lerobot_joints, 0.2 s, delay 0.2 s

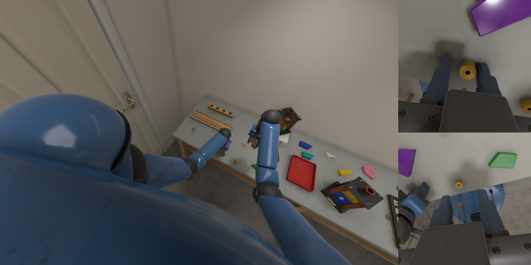R joints -19 31 82 0 -113 25, 577 -40 221, 0 0 -100, -9 -100 0, 38. L joints -11 19 65 0 -84 27, 535 125 16, 0 0 -100, 27 -96 0, 39. Torso joints 777. Base. Camera 91 36 891, 48 28 -83, 51 -86 0
{"right_j1.pos": -19.3, "right_j2.pos": 31.5, "right_j3.pos": 82.1, "right_j4.pos": 0.2, "right_j5.pos": -113.5, "right_j6.pos": 24.8, "right_grip.pos": 41, "left_j1.pos": -11.3, "left_j2.pos": 18.9, "left_j3.pos": 64.9, "left_j4.pos": -0.2, "left_j5.pos": -84.0, "left_j6.pos": 27.1, "left_grip.pos": 41, "t1.pos": 777.0, "forward.pos": 0.0, "left.pos": 0.0, "turn_left.pos": 0.0}

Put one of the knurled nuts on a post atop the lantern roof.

{"right_j1.pos": -19.3, "right_j2.pos": 31.5, "right_j3.pos": 82.1, "right_j4.pos": 0.2, "right_j5.pos": -113.5, "right_j6.pos": 24.8, "right_grip.pos": 41, "left_j1.pos": -11.3, "left_j2.pos": 18.9, "left_j3.pos": 65.1, "left_j4.pos": -0.2, "left_j5.pos": -84.1, "left_j6.pos": 27.1, "left_grip.pos": 0, "t1.pos": 777.0, "forward.pos": 0.2, "left.pos": -0.1, "turn_left.pos": 0.0}
